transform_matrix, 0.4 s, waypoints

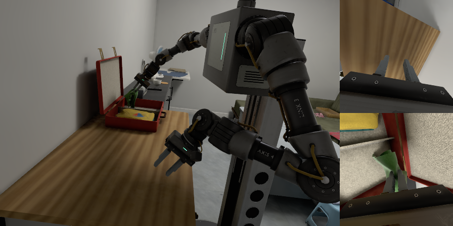R 474 -678 148, 56 -8 -82, 81 -11 57, 9. L 322 251 119, 57 -9 -82, 81 -12 57, 40. Base. Camera 398 898 520, -11 -94 -31, -99 9 10
right matrix: 0.140 0.814 0.563 0.474 0.990 -0.113 -0.082 -0.678 -0.003 0.569 -0.822 0.148; gripper: 0.009
left matrix: 0.151 0.810 0.567 0.322 0.988 -0.125 -0.086 0.251 0.001 0.573 -0.819 0.119; gripper: 0.040
base: 0.000 0.000 0.000

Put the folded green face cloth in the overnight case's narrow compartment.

right matrix: 0.142 0.823 0.550 0.421 0.990 -0.123 -0.072 -0.668 0.008 0.555 -0.832 0.091; gripper: 0.005
